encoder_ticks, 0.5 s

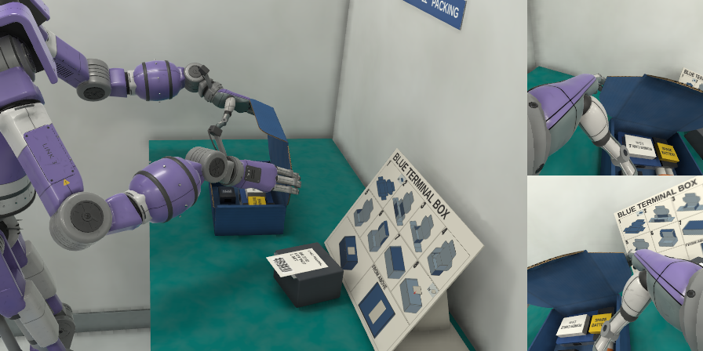R joints 29 36 -27 101 30 -39 79, 553 -142 999, 37 73 -57, 90 -45 0, 96, tips 15 -35 107, 21 128 108, 4 129 109, -12 129 106. L joints 48 29 -22 63 84 -49 11, 613 172 999, 6 -82 -57, -100 -7 0, 96, tips 15 35 107, 22 -129 108, 4 -129 109, -12 -129 106. Torso joints 529. Base. Camera 97 -1344 1646, 32 84 -45, 94 -33 6
2376,2459,1746,3198,2394,1607,2947,96,15,-35,107,21,128,108,4,129,109,-12,129,106,2596,2382,1793,2763,3009,1492,2168,96,15,35,107,22,-129,108,4,-129,109,-12,-129,106,529,0,0,2048

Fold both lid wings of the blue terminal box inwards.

2337,2451,1760,3246,2355,1589,2969,96,15,-35,108,21,128,109,4,129,109,-13,129,106,2550,2413,1779,2847,3004,1517,2219,96,15,35,107,21,-128,109,4,-129,109,-12,-129,106,530,0,0,2048
